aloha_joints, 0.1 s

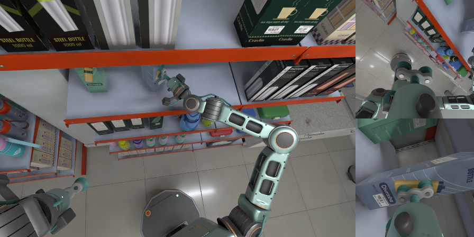R joints 132 41 55 96 9 28 34, 741 -207 149, 96 26 1, -1 0 100, 0. L joints 170 11 13 66 -79 -96 -83, 444 177 283, 24 -17 -96, 12 -97 20, 40. Torso joints 844. Camera 364 7 760, 25 -27 -93, -47 -87 13
[2.959, 0.198, 0.235, 1.146, -1.387, -1.674, -1.456, 1.00, 2.307, 0.710, 0.953, 1.676, 0.151, 0.489, 0.589, 0.00, 0.844]

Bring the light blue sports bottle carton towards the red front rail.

[2.961, 0.199, 0.232, 1.149, -1.392, -1.673, -1.455, 1.00, 2.319, 0.686, 0.964, 1.706, 0.213, 0.563, 0.638, 0.00, 0.844]
